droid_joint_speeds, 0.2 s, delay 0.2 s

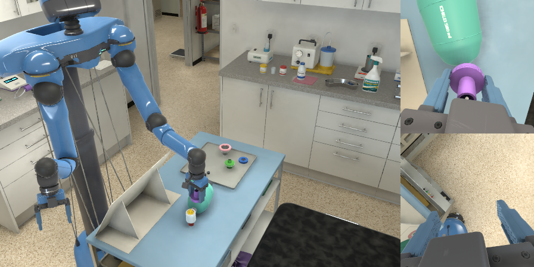R joints 48 -7 137 0 -109 -20, 305 -466 214, 23 -26 -94, -49 -86 12, 94. L joints -19 43 50 0 -97 100, 629 24 135, -5 2 -100, 99 -15 -5, 52. Torso joints 802. Base. Camera 1344 -976 1222, -48 70 -52, 83 55 -2

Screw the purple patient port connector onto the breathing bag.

[0.00, 0.00, -0.01, 0.00, 0.00, 0.00, 0.00, -0.04, 0.05, -0.13, 0.00, 0.10, 0.01, 0.57, 0.000, 0.000, 0.000, 0.00]
